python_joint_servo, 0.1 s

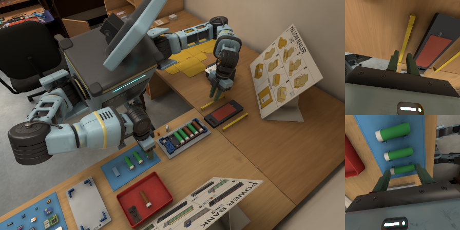R joints 148 29 -112 121 -75 71 -1, 409 -100 29, 0 0 -100, -100 6 0, 69. L joints 142 79 -102 125 -72 85 -49, 395 323 53, -3 -25 -97, 100 -9 -1, 22. Torso joints 324. Base. Camera 852 -282 802, -51 39 -77, 64 77 -4
right.servo_j([2.587, 0.510, -1.960, 2.120, -1.307, 1.244, -0.018])
right.gripper.move(0.069)
left.servo_j([2.476, 1.382, -1.778, 2.183, -1.254, 1.479, -0.859])
left.gripper.move(0.022)
torso.move(0.324)
base.move(0.000, 0.000, 0.000)

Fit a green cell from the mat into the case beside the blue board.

right.gripper.move(0.057)
